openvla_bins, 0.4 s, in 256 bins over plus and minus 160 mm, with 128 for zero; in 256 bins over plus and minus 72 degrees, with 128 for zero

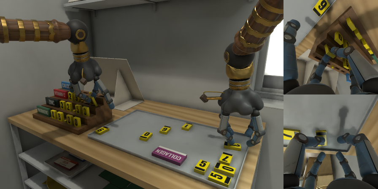R 336 143 687, 17 92 34, 90 -29 32, 55, tips 0 -36 178, 39 0 179, 0 38 179, -39 0 179. L -220 12 862, 3 82 57, -54 50 -68, 7, tips 0 14 179, 116 0 177, 0 -13 179, -116 0 177. Base. Camera 377, -2 -96 -28

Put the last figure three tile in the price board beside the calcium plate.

121 117 121 126 127 131 79 128 128 128 128 128 128 128 128 128 128 128 128 133 131 137 110 126 140 0 128 132 130 128 128 128 128 122 131 128 128 128 128 128 128
